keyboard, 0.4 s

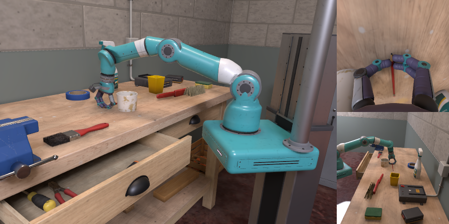R -264 334 1090, -13 98 11, -84 -17 51, 2, tips 0 -10 108, 10 6 110, -10 7 110. Camera 1214, 1 30 95, 100 -4 0

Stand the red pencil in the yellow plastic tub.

> r8 x2 thumb 0 4 -1 index 0 -3 0 middle 0 -4 -1
